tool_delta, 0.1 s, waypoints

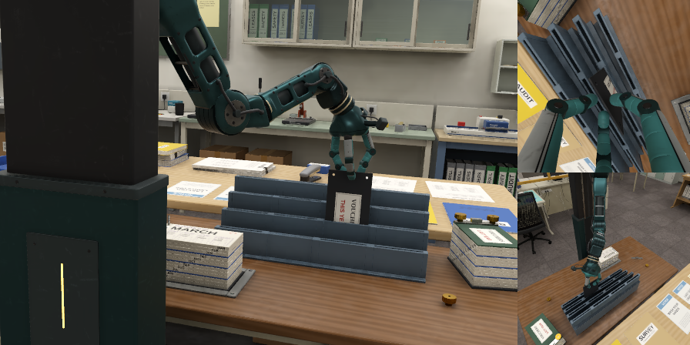R 238 234 1261, 16 99 5, -95 16 -25, 23, tips 0 -20 153, 17 10 153, -17 10 152. Base. Camera 461, 1 19 98, 100 -4 0

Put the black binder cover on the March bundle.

R500500499500499499494t500505500i495497500m504498500 B500500500
